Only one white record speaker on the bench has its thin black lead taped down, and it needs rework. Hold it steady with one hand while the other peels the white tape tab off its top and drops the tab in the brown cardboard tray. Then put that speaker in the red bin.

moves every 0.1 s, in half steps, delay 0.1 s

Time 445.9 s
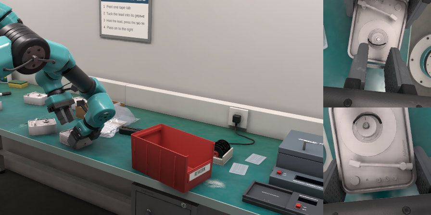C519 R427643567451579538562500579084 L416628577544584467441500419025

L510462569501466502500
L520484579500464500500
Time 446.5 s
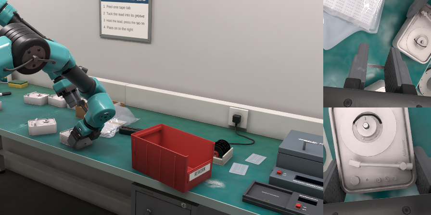C519 R427643567451579538562500579084 L420617601550585487477499403025

R500500500500500500509 L532502595501462502500
L531502593500462500500
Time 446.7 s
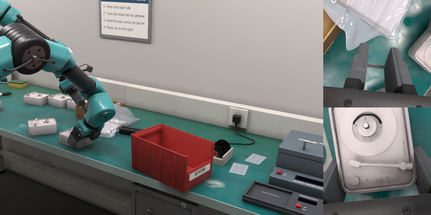C519 R427643567451579538562500579084 L423617609551586493488499401025

L532500595502462499500
R500500500499500498500 L533500597503460501500
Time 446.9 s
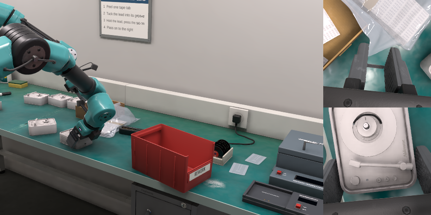C519 R427643567451579538562500579093 L427617622551586501505499400025

R498504501491500489500 L532502595501460502500
R497506502483500480500 L530504592501462502500
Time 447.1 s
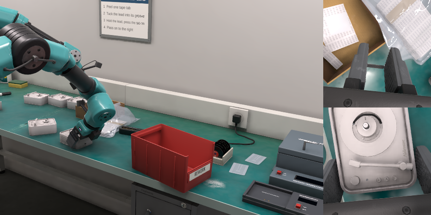C519 R427643567452579538562500579093 L429617630551586507516499401025

R495506503480500475500 L526510585503462501500
R499504503480500475500 L522522571503462501500
